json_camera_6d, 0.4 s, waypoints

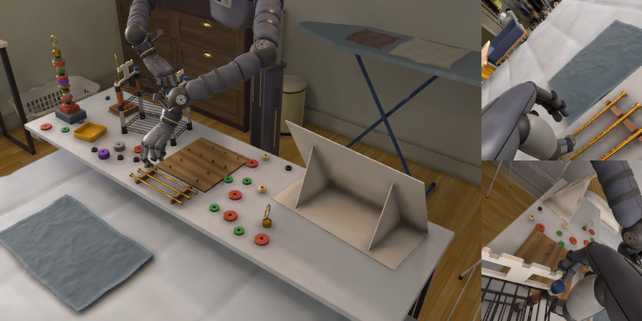R -263 -255 1691, 6 82 58, 78 32 -53, 28, tips 15 25 124, 24 68 125, 6 68 125, -10 40 64, -22 39 58. L -279 0 1531, 0 83 56, 72 -39 58, 27, tips 15 -26 124, 24 -68 126, 7 -68 126, -10 -40 66, -21 -39 60. Base. Camera 982, 0 -82 -57
{"right": {"position": [-0.263, -0.255, 1.691], "rotation": [0.620, -0.481, 0.620, 0.783, 0.321, -0.533], "gripper": 0.028, "thumb": [0.015, 0.025, 0.124], "index": [0.024, 0.068, 0.125], "middle": [0.006, 0.068, 0.125], "ring": [-0.010, 0.040, 0.064], "little": [-0.022, 0.039, 0.058]}, "left": {"position": [-0.279, 0.000, 1.531], "rotation": [-0.696, -0.408, 0.591, 0.718, -0.390, 0.576], "gripper": 0.027, "thumb": [0.015, -0.026, 0.124], "index": [0.024, -0.068, 0.126], "middle": [0.007, -0.068, 0.126], "ring": [-0.010, -0.040, 0.066], "little": [-0.021, -0.039, 0.060]}, "base": [0.000, 0.000, 0.000]}

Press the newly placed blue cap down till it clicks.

{"right": {"position": [-0.252, -0.267, 1.673], "rotation": [0.621, -0.444, 0.646, 0.784, 0.350, -0.513], "gripper": 0.028, "thumb": [0.014, 0.026, 0.124], "index": [0.024, 0.067, 0.125], "middle": [0.006, 0.068, 0.125], "ring": [-0.010, 0.041, 0.065], "little": [-0.021, 0.039, 0.060]}, "left": {"position": [-0.279, -0.001, 1.531], "rotation": [-0.696, -0.408, 0.591, 0.718, -0.390, 0.576], "gripper": 0.027, "thumb": [0.015, -0.026, 0.124], "index": [0.023, -0.068, 0.126], "middle": [0.007, -0.068, 0.126], "ring": [-0.010, -0.040, 0.066], "little": [-0.021, -0.039, 0.059]}, "base": [0.000, 0.000, -0.001]}
